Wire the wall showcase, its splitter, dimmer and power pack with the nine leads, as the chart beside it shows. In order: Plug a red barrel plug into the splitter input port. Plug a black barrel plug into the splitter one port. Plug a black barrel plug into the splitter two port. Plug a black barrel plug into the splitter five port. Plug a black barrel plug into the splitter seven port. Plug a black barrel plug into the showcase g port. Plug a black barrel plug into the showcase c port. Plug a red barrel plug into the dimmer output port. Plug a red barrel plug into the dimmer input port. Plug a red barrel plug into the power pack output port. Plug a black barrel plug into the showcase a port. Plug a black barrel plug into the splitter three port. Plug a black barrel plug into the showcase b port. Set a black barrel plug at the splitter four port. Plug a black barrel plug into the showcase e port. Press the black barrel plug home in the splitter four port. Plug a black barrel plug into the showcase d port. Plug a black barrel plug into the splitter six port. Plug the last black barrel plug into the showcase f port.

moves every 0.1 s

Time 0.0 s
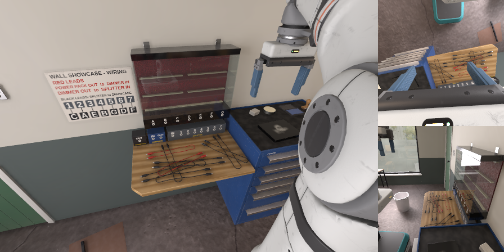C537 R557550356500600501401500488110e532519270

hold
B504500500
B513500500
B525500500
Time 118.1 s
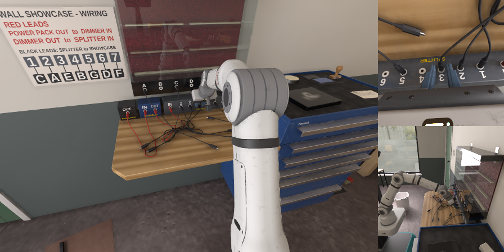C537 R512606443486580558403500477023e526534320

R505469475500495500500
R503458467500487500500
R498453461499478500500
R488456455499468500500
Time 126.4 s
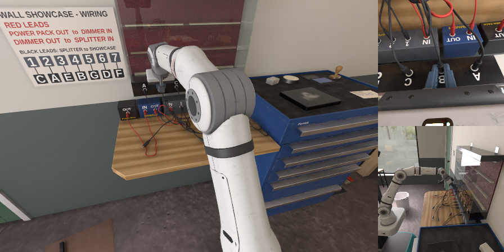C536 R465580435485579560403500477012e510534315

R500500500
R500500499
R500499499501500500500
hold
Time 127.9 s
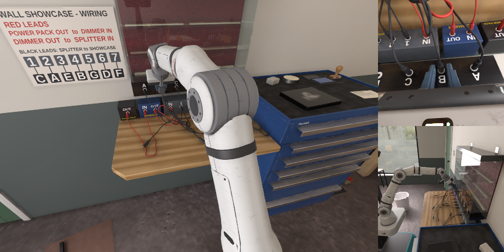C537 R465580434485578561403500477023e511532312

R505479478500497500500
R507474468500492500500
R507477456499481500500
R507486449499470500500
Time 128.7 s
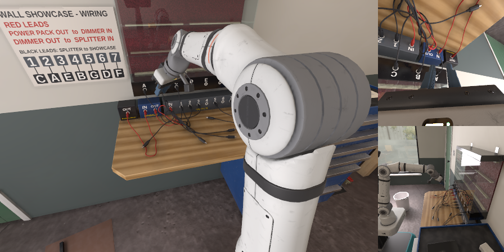C537 R469570403455579542433501426023e524521288

R480500459499457499500
R471501466499457499500
R466507475499457499500
R467516482499456499500
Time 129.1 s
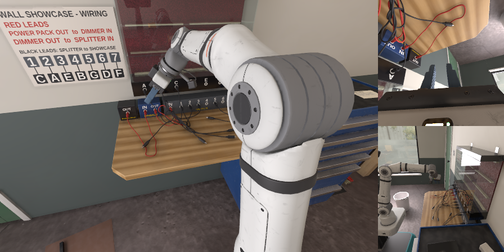C537 R459570386440580506493502400023e522523294

R474528488499456499500
R483538491499457499500
R492547493500458500500
R498551494500458500500
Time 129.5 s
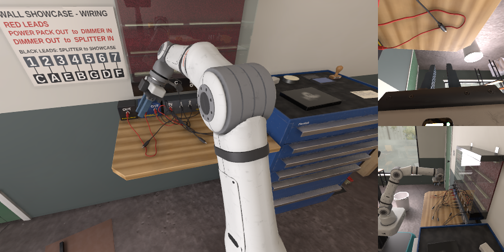C537 R452584381449581471551501414023e514531311

R501552496501460500500
R502549498501463500500
R503538498501471500500
R502528499500479500500
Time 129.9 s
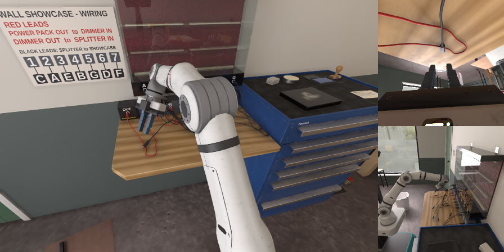C537 R452604380470582451586502450023e506541324

R502515499500488500500
R501507500
R500501500501499499500
hold
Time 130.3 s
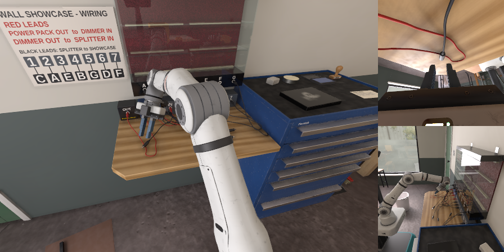C537 R453608380476582448591502459023e503544327

R500499500500500500500
hold
R500500500
hold
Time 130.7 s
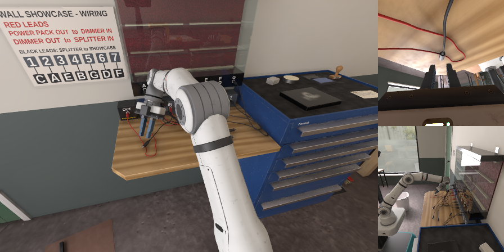C537 R453608380476582448591502459023e504544327

hold
R500503498503503499497
R500508497505506497500
R500513494508510495500
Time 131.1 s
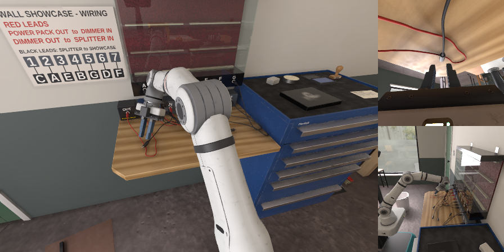C537 R452610380475584452590501456019e504542324

R500518494510512495500
R501518495508509496500
R501516498
R500512501
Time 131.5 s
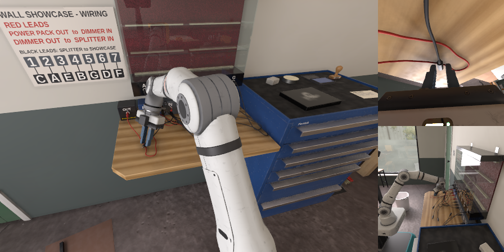C537 R453617378475590463584501445020e505538319

R500506500
R500502500
hold
hold
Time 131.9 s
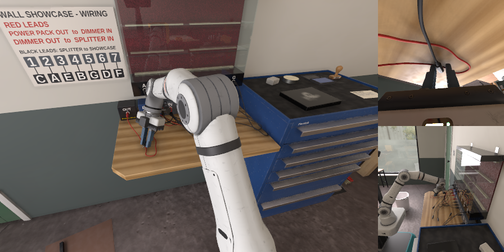C537 R452618378474590464584502446019e505538319

hold
hold
R500502500500500500480
hold
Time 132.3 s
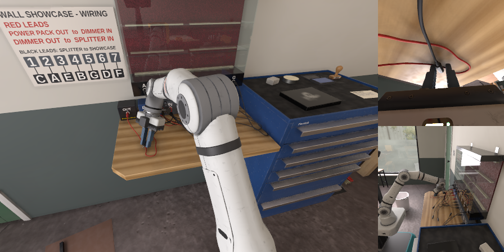C537 R452618378474590464584502446017e505538319

hold
hold
hold
hold
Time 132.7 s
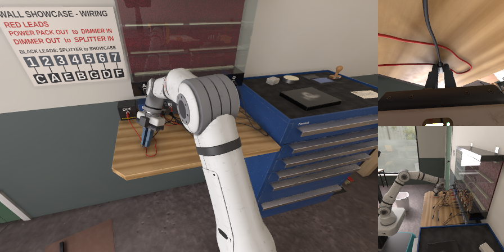C537 R452618379474590464584503446011e505538319

R501496499
R501487499499500499500
R502473499499503499500
R504462498500508500500
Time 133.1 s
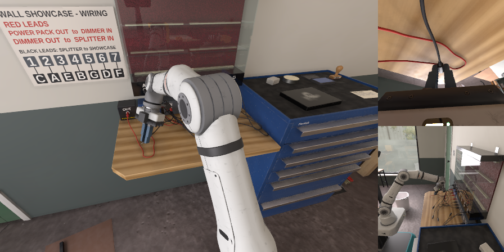C537 R453611378474590464582501443011e506537318

R512463495499519500500
R520470492499529501500
R528479492499537501500
R531483494499540501500
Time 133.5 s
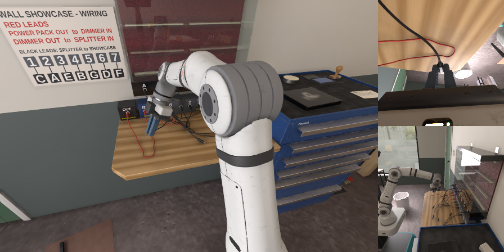C537 R461599375460589477552502414011e515528306

R535487499499541502500
R539490503499541502500
R544493509499542501500
R548495514500542501500
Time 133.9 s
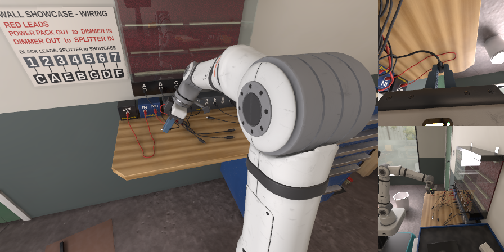C537 R475596377451587499503501400011e525522290

R552498520500542501500
R556499524501541501500
R557500528501541501500
R557502532501541500500
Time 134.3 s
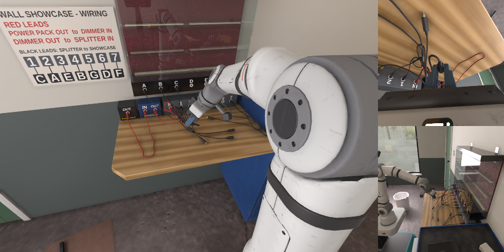C537 R500595387458586531441500419011e530520280

R553504541501539500500
R547507550501535500500
R537509557501528500500
R528510559501523500500
